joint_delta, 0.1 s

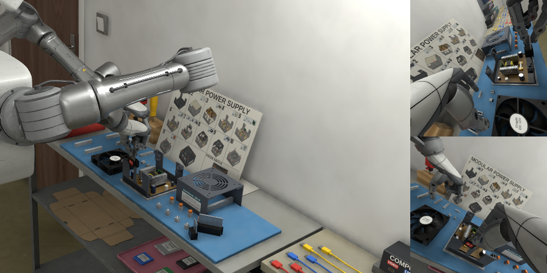R joints 97 33 -97 121 -136 80 -55, 516 11 143, 13 12 -98, 99 -6 12, 0, tips 18 45 134, 18 57 136, 7 49 67, -11 47 60. L joints 83 64 -105 113 60 -23 35, 636 167 110, 0 0 -100, -63 78 0, 46, tips 12 -8 134, 16 -93 135, 7 -47 80, -11 -44 71. Torso joints 782. Base. Camera -435 -1270 922, 64 65 -41, 74 -67 9

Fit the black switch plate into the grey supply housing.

R498501498500496499500500t503531485i506469484m500499501r500499500 L500500500500500500500499t500500500i500500500m500500500r500500499
